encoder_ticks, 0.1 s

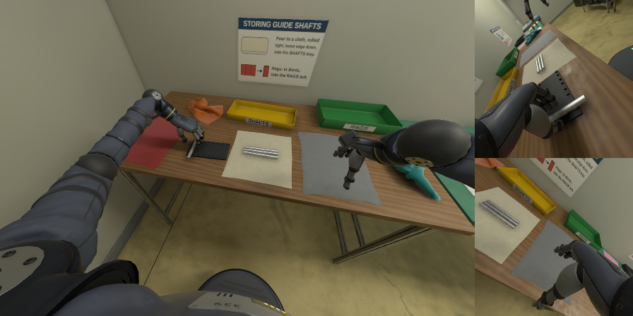R joints 94 64 -85 131 -118 81 -111, 472 -222 1001, 0 0 -100, 100 0 0, 96, tips 15 -12 123, 21 106 124, 4 106 125, -13 107 122, -28 104 102. L joints 58 41 -38 58 94 -94 -79, 594 321 885, 0 -5 -100, -6 100 -5, 29, tips 15 -25 124, 21 -69 125, 4 -69 125, -12 -69 121, -28 -72 109. Torso joints 654. Base. Head 12 48. Camera 128 17 1364, 65 14 -74, 21 -98 0
3118,2782,1075,3542,711,2965,780,96,15,-12,123,21,106,124,4,106,125,-13,107,122,-28,104,102,2708,2520,1612,2708,3121,980,1148,29,15,-25,124,21,-69,125,4,-69,125,-12,-69,121,-28,-72,109,654,0,0,2048,2186,2594

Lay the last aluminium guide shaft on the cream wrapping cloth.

3118,2782,1075,3542,711,2965,780,96,15,-12,123,21,106,124,4,106,125,-13,107,122,-28,104,102,2702,2516,1612,2702,3117,987,1141,29,15,-24,124,21,-69,125,4,-68,125,-12,-69,121,-28,-71,109,654,0,0,2048,2186,2594
